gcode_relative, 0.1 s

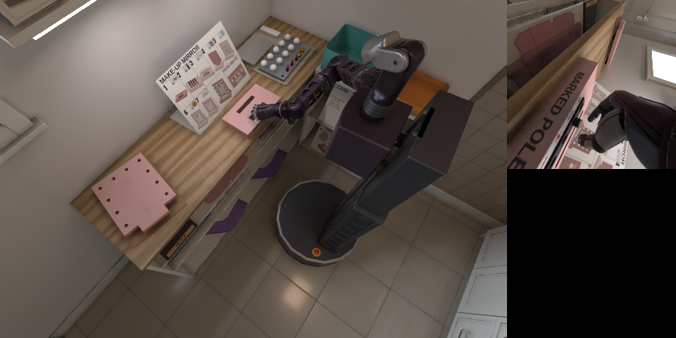R 491 -81 871, 82 -35 -45, 40 92 0, 13, tips 13 21 105, 13 58 105, 5 36 61, -8 34 53, -18 33 49. Base. Camera 59 532 1817, 27 -34 -90, -83 -55 -4

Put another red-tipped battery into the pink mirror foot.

G91 G1 X0.7 Y-12.2 Z7.0 A1.5 B1.8 C-1.4 S15.5
